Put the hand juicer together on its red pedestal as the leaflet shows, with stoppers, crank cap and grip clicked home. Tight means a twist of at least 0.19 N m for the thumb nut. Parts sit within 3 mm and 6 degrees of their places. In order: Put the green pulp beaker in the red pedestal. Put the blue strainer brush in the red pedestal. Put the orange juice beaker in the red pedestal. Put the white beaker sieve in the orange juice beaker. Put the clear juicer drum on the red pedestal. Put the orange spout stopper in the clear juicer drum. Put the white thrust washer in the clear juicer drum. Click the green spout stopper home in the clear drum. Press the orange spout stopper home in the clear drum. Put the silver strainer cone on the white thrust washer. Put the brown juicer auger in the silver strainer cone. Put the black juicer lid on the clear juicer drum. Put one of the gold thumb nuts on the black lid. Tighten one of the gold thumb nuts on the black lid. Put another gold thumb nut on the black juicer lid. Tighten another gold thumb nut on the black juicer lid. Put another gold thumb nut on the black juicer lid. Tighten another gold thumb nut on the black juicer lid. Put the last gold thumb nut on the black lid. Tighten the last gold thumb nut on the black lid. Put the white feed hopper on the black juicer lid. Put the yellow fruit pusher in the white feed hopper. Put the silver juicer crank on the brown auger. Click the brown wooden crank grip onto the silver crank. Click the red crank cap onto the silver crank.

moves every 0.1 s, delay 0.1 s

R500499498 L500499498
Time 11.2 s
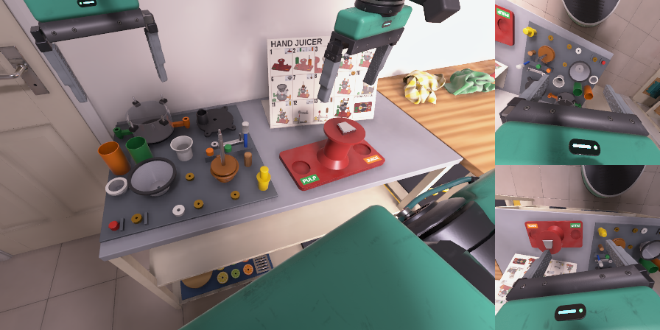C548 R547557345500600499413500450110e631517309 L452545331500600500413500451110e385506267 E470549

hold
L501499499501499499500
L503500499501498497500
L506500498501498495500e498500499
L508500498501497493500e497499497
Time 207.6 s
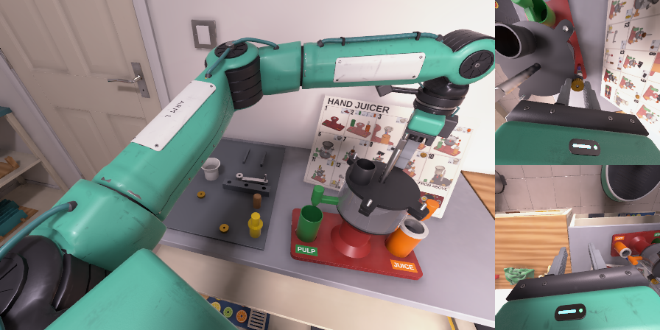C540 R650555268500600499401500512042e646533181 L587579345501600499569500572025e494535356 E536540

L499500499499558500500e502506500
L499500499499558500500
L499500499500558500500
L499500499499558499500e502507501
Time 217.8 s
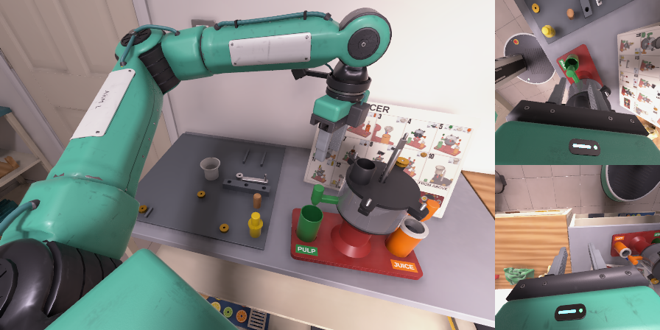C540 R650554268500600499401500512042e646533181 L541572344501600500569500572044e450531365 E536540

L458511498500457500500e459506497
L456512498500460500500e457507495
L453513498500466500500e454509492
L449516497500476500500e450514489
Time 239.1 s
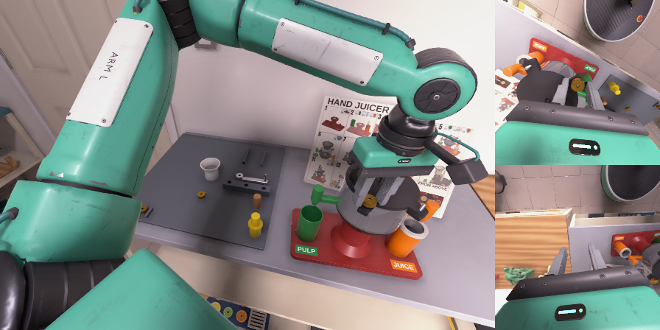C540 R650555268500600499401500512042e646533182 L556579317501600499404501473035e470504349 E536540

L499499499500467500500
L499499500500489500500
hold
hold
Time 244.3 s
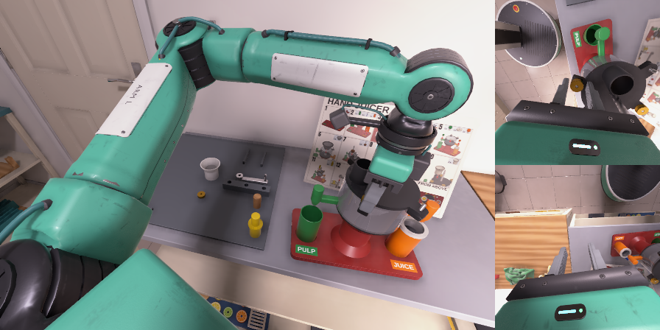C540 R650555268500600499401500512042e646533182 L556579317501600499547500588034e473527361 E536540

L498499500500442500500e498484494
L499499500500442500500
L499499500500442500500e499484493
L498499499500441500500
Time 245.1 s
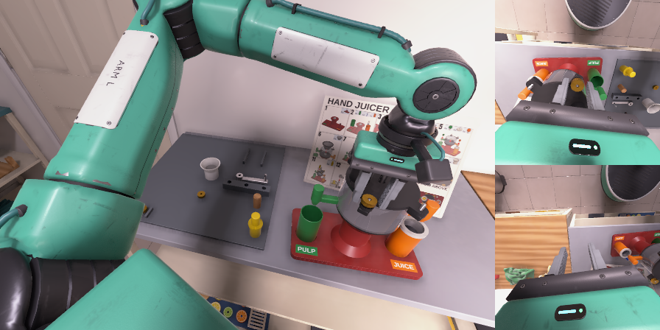C540 R650555268500600499401500512042e646533182 L556579317500600499401501517034e471509353 E536540

L498499500500442499500
L498499500501446499500
L498499499500467500500
L499499500500489500500
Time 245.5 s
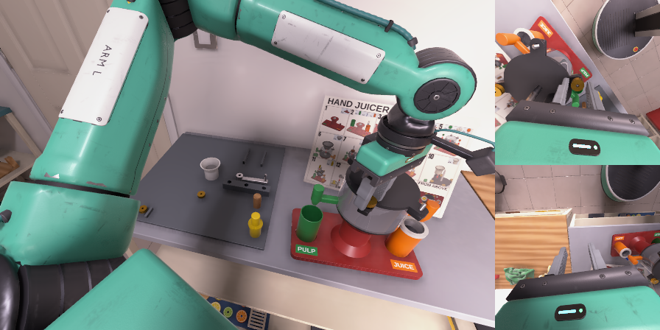C540 R650554268500600499401500512042e646533182 L556579317501600500414501449034e470502348 E536540

hold
L499499500500500500500
L498499499500501500481
L498499499500504500500
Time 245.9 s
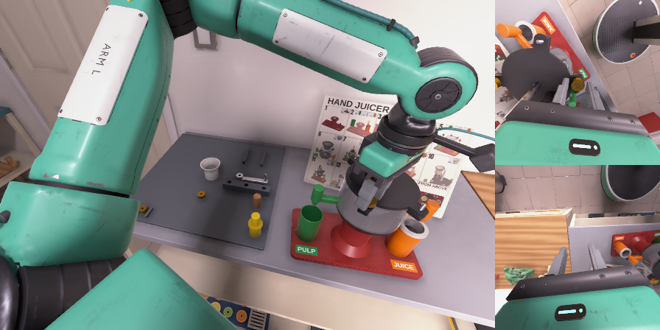C540 R650555268500600499401500512042e646533182 L556579317501600499416500445034e471502348 E536540

L499499500500511500500e501503502
L499499500500530500500
L499499500500548500500e501518513
L499499500499556500500
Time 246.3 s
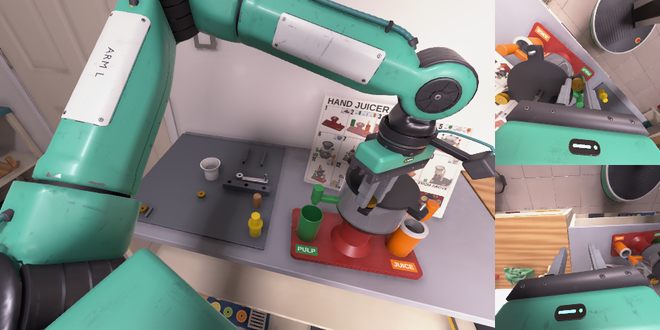C540 R650555268500600499401500512042e646533182 L556579317501600500401501486024e471506351 E536540

L498499500499558500500e502522513
L498499500500558500500
L498499499500557500500e503519510
L498499500500557500500
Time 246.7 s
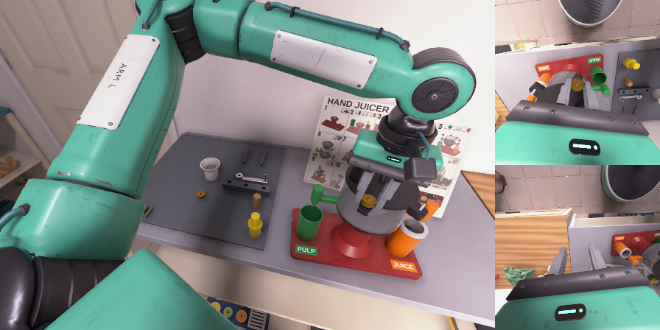C540 R650555268500600499401500512042e646533182 L556579317501600499420501560024e471513355 E536540

L498499500500558500500e503519508
L498499500500558500500
L498499500500558500500e503518507
L497500500500557500500
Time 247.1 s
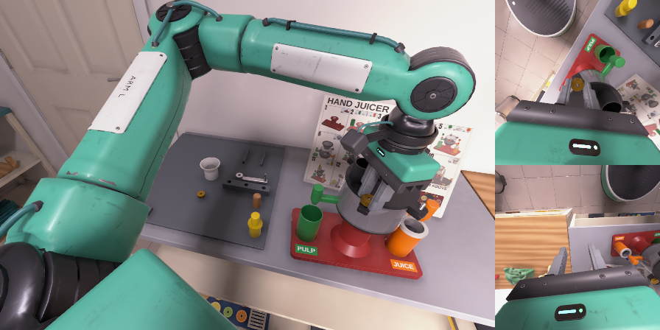C540 R650554268500600499401500512042e646533182 L556579316501600499507500600024e472522359 E536540

L497500501500558500500e503516506
L498500501500558500500
L498500501500558500500
L498500501500558500500e504514503
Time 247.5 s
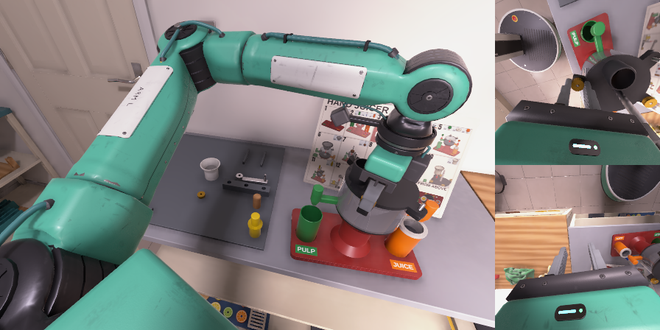C540 R650555268500600499401500512042e646533182 L556579316502600499575500566024e473528361 E536540

L498500501501558500500
L498500501501558500500
L499500500500559500500e504514503
L498500499500559500500
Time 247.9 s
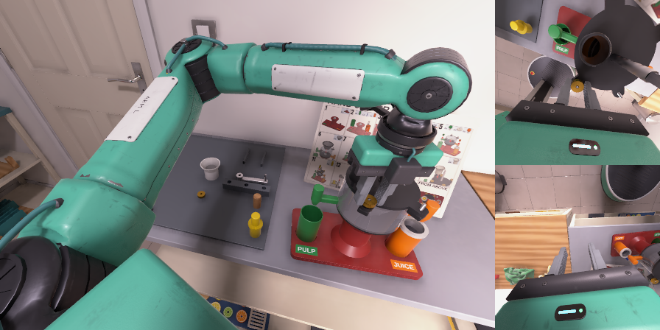C540 R650555268500600499401500512042e646533181 L556579317501600499599499484025e474535363 E536540

L498500499500559500500
L497500499500558500500e505512501
L498500500500559500500
L498500500500558500500
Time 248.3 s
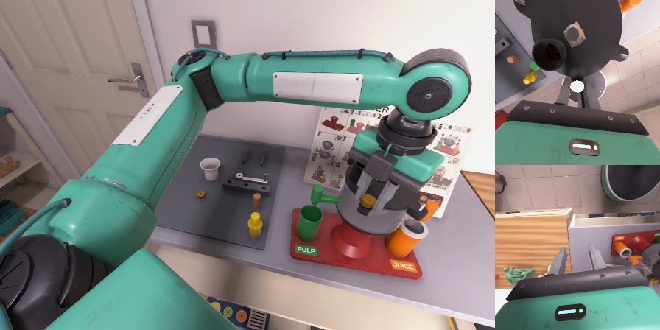C540 R650555268500600499401500512042e646533182 L556579317501600499540499408026e476541364 E536540

L498500500500554500500e503510501
L498500501500534500500
hold
hold
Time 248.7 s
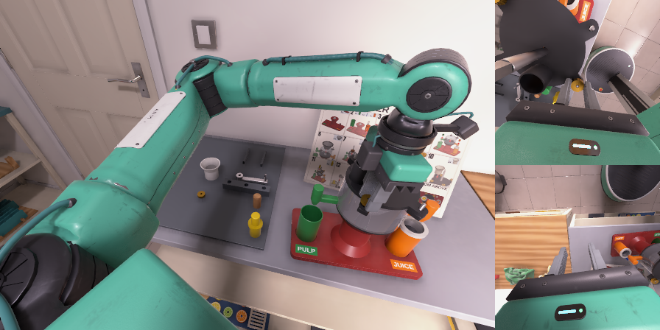C540 R650554268500600499401500512042e646533182 L556579317501600499489499401025e477544364 E536540

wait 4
L499499501501500500519
hold
hold
hold
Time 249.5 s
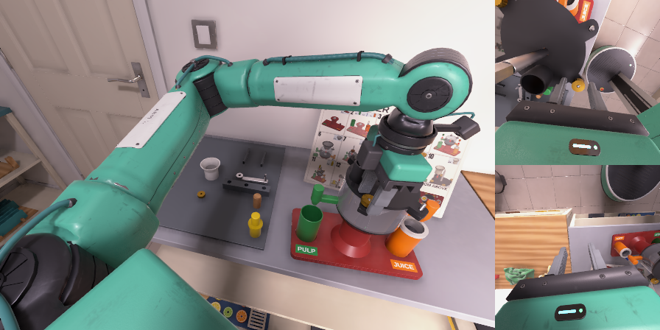C540 R650555268500600499401500512042e646533182 L556579317501600499489499401044e477544364 E536540

L498496498500496499500
L498491499500488499500
L490488503500479500500
L476489507500473500500
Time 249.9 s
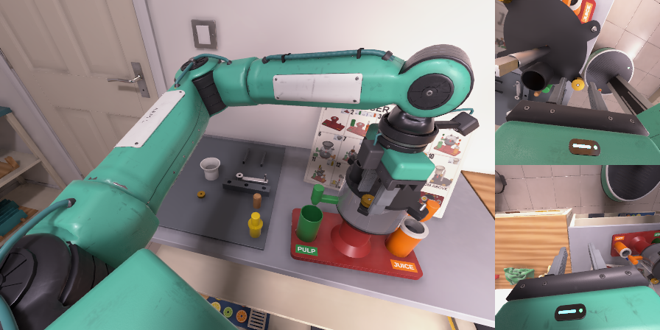C540 R650554268500600499401500512042e646533181 L556577317501600499502499400044e476542364 E536540

L461496511500470500500e461495507
L448509515500468500500e446501508
L442518517500467500500
L442521517500468500500
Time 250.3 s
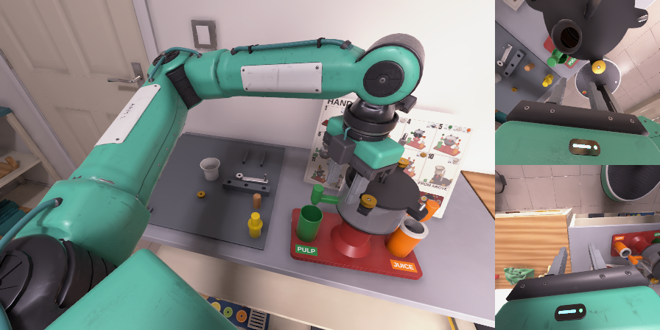C540 R650555268500600499401500512042e646533182 L541577322501600500541499409044e460541367 E536540

L443521517500468501500
L443521516500468501500
L443521516500468500500e431513486
L443520516500468500500e430513480
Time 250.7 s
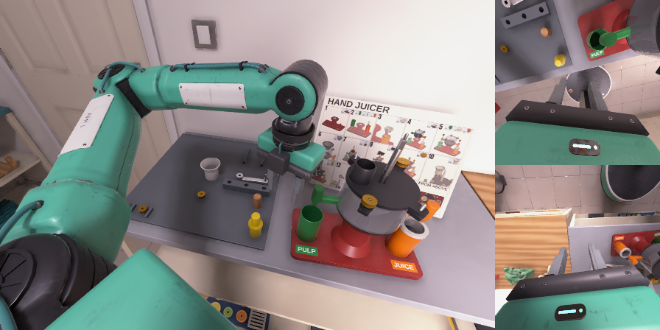C540 R650555268500600499401500512042e646533181 L516587330501600500580499440044e431548366 E536540

L442520517500468501500e433516474
L443521517500468501500e433517468
L444520516500469500500e437515461
L444520516500468500500e439513455
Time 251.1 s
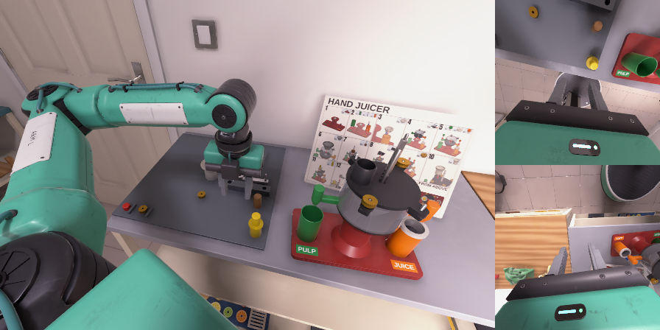C540 R650555268500600499401500512042e647533181 L488598339501600500600499492044e392556350 E536540

L444520516500468500500
L444520516500468501500
L443520516500468501500
L443521517500468500500
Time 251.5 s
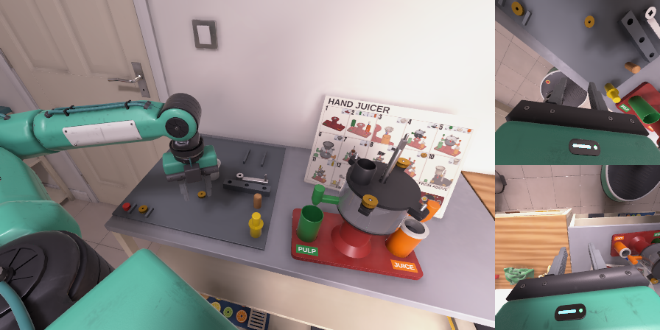C540 R650554268500600499401500512042e647533182 L463607347501600500591499541044e369560326 E536540

Re500499502 L444521517500468500500e470504448
L445520516501468501500e477504453
L446519516501469501500e482502457
L446519516500470500500
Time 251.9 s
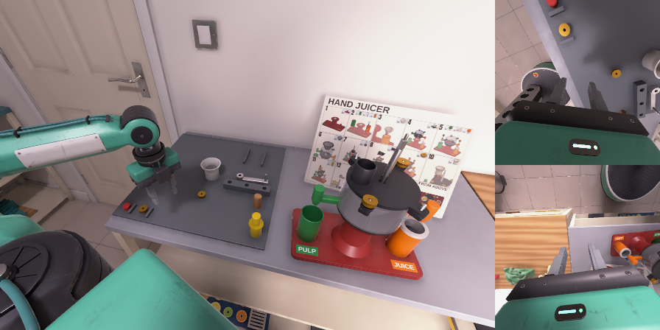C540 R650554268500600499401500512042e647533182 L442615355502600500565499576044e359561309 E536540

L455519513500473500500
L468520509501479501500
L481518505501486501500
L493514501
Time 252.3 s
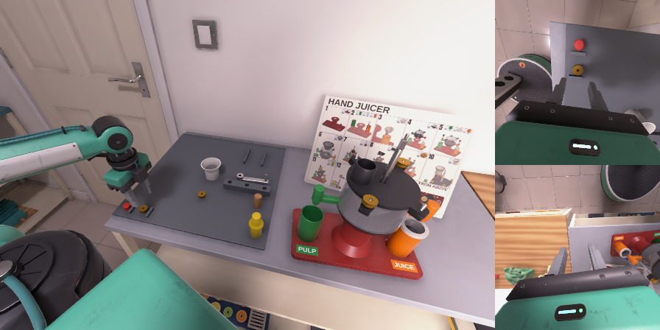C540 R650554268500600499401501512042e647533182 L422625361502600501530499595044e355560296 E536540

L499510500
L501506499
L500503499
L500501499500500500500e499503501
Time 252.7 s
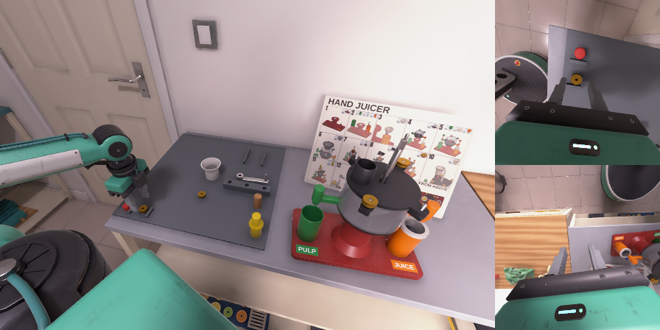C540 R650555268500600499401501512042e647533182 L420630362501600501525499597044e355559296 E536540

hold
hold
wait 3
L501499499
hold
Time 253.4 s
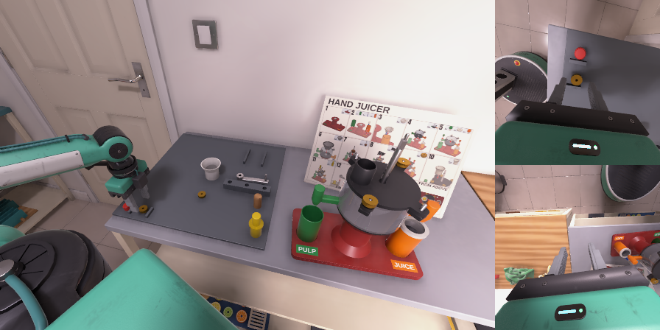C540 R650554268500600499401501512042e647533182 L420630362501600501525499597044e355560296 E536540

hold
L500499499
hold
L500500499
L500507498
L500514498
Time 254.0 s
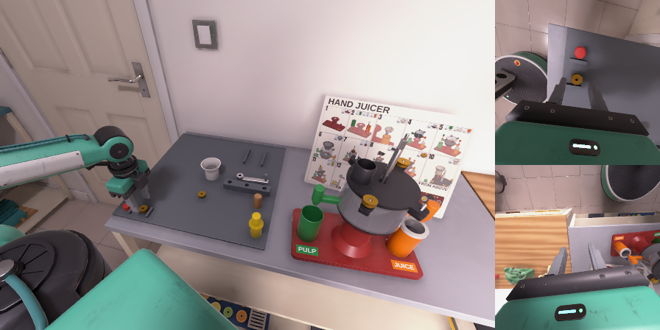C540 R650554268500600499401501512042e647533182 L421632362501600501525499597044e355560296 E536540

L500514498
L500510498
L500507499
L500504499
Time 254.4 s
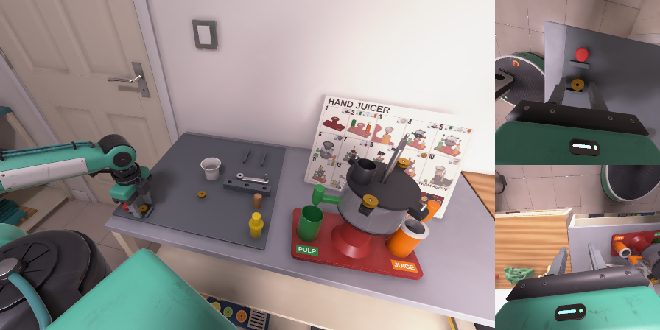C540 R650554268500600499401501512042e647533182 L421637361501600501525499597044e355559298 E536540

L500502499
hold
hold
hold
L500498500500500500472
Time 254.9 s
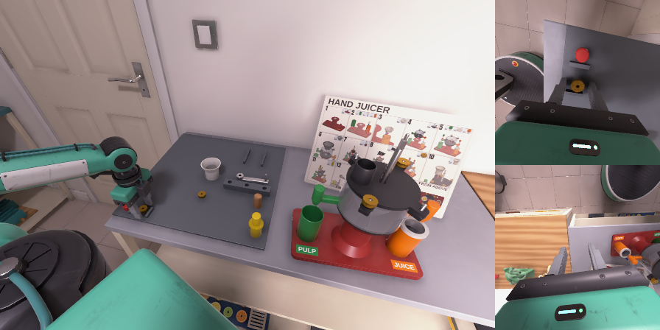C540 R650554268500600499401501512042e647533182 L421638361501600501525499597044e355559298 E536540

hold
L499499499
hold
L500494499501499500500
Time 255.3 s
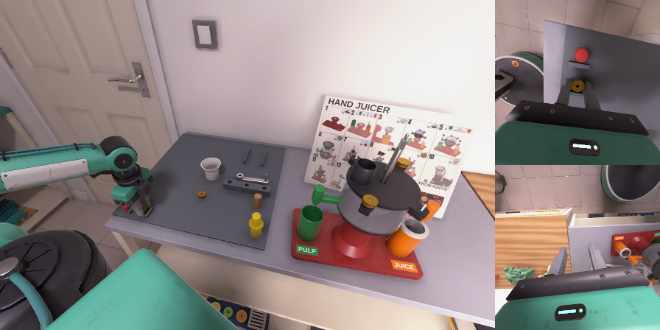C540 R650555268500600499401501512042e647533182 L421638362501600501525499597025e355559298 E536540

L500484499501498500500e498504495
L509475498500494500500
L526472498500487500500
L541472498500483500500
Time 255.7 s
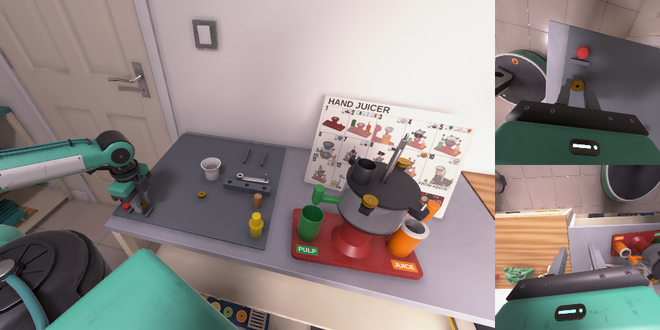C540 R650554268500600499401501512042e647533182 L424630361501600501517498598025e356560300 E536540

L550474498500481501500
L554474497500480500500
L555474497500479500500
L554474496500479500500
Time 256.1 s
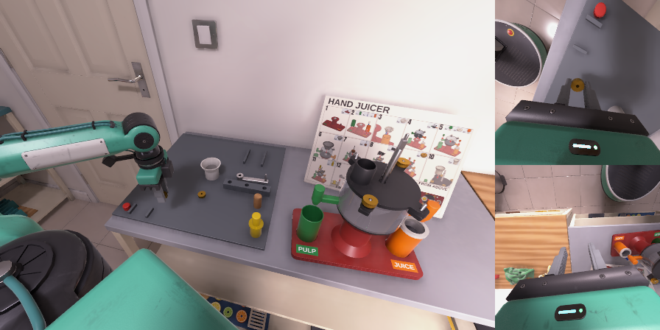C540 R650555268500600499401501512042e647533182 L443620360500600502492498600025e361560313 E536540

L554474496500479500500
L554474497500479500500
L554474497500479499500e544493548
L555474497500479499500e548489545
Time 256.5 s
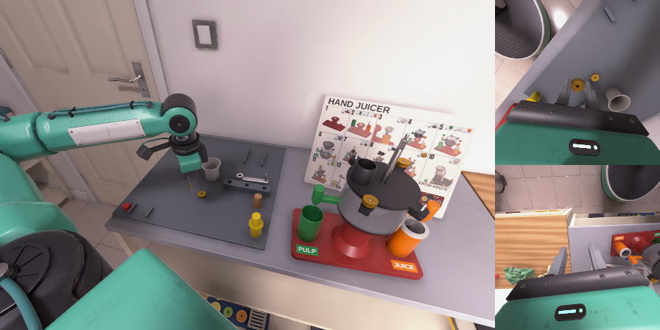C540 R650555268500600499401501512042e647533182 L470607358500600501457499590025e382558341 E536540

L555475497500479499500e552486542
L554474497500479500500
L554474497500479500500
L554475497500479499500
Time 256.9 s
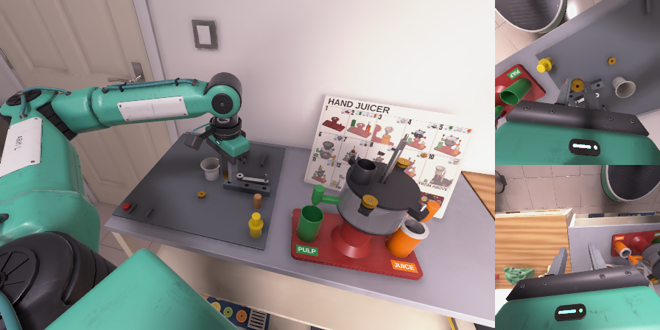C540 R650555268500600499401501512042e647533181 L492597357500600500434500575025e399554354 E536540

L554474496501479499500
L554474497501479499500e557481518
L554474497500480499500e556477512
L553475497500480499500
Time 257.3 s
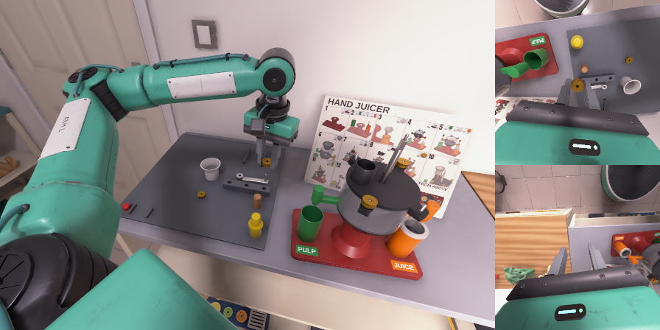C540 R650555268500600499401501512042e646533181 L519585355500600500411500546025e430544365 E536540

L554474497501479499500
L554474497501479499500
L554474497501479499500
L553474497501480499500
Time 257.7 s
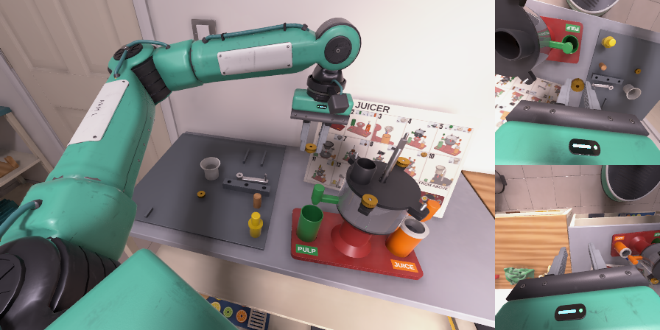C540 R650554268500600499401501512042e646533181 L540574353500600499402500520025e449537366 E536540

L550476497501481498500e550481490
L540487498501484498500
L522506499500491499500
L507517500500496499500
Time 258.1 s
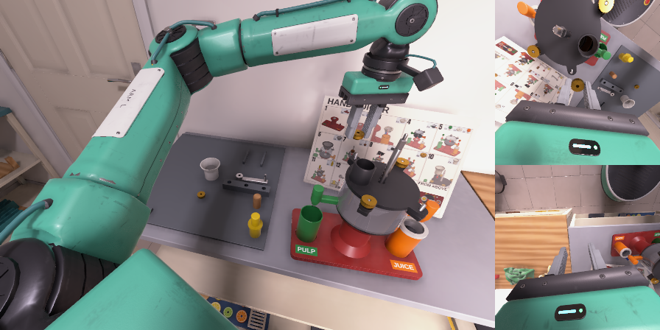C540 R650555268500600499401500512042e646533181 L562566352501600500400501491025e470530362 E536540

L500516501
L498510500
L499506499
L499503500
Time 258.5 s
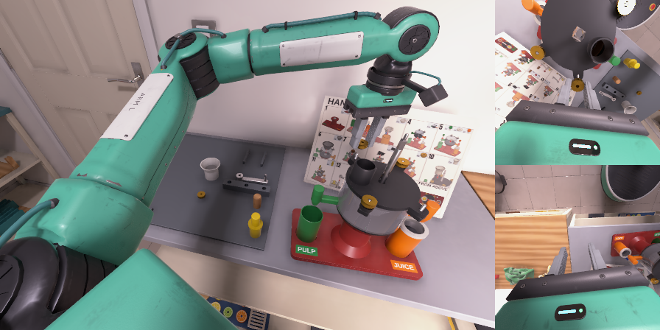C540 R650555268500600499401500512042e646533181 L565572351502600500401502488025e472533363 E536540

hold
hold
hold
L498499499
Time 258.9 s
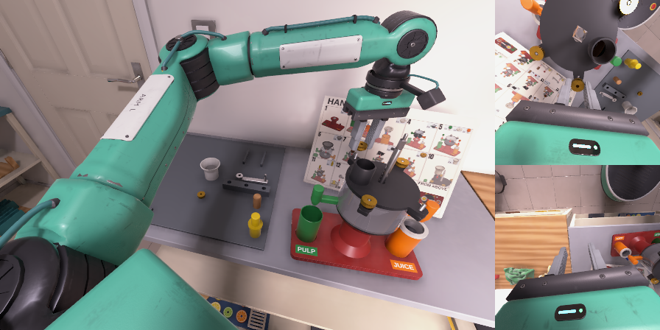C540 R650555268500600499401500512042e646533181 L565573352502600500401502488025e472533363 E536540

hold
hold
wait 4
L497499500
hold
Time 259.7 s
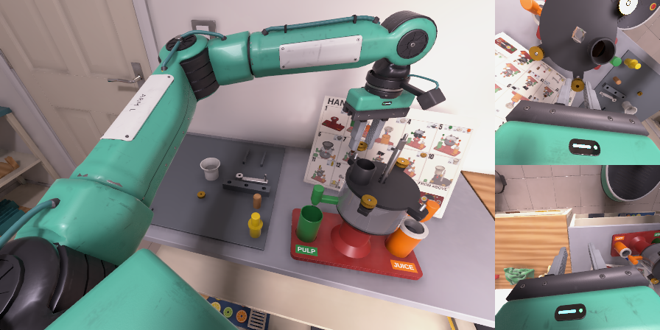C540 R650555268500600499401500512042e646533181 L564573352502600500401502488025e472534363 E536540

hold
hold
L498503500
L497507500
L497506500
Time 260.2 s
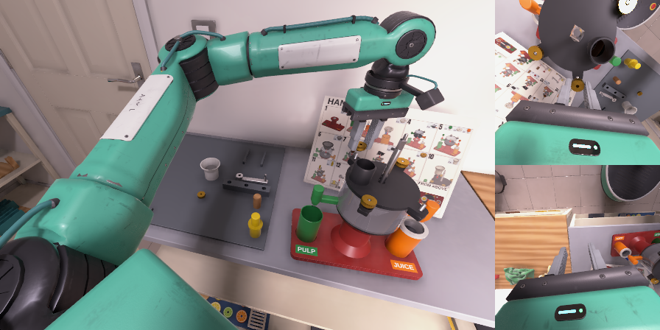C540 R650555268500600499401500512042e646533181 L564574352502600500401502488025e471534363 E536540

L498503500500496500500
L499502500500475500500e500497499
L499502500500454500500
L498503499500445500500e500493498
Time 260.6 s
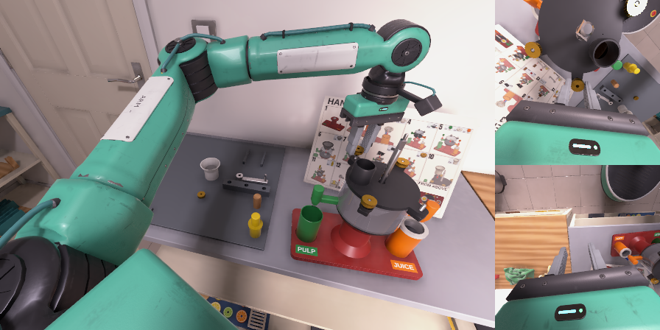C540 R650555268500600499401500512042e646533181 L564576352501600500404501472025e471534363 E536540

L498505499500448500500
L497504500500468500500
hold
L498499500500498500500
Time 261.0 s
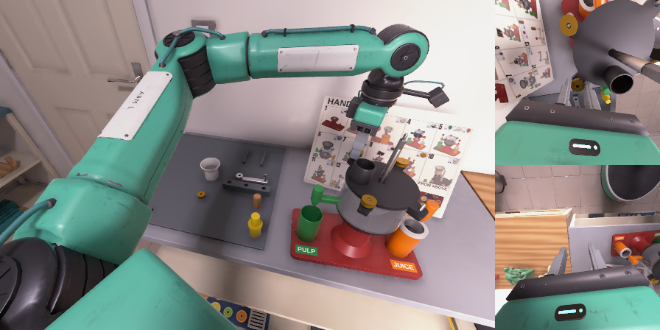C540 R650555268500600499401500512042e646533181 L564578352501600500444500417025e470532363 E536540

hold
hold
L498501500500510500500
L498503500500522500500
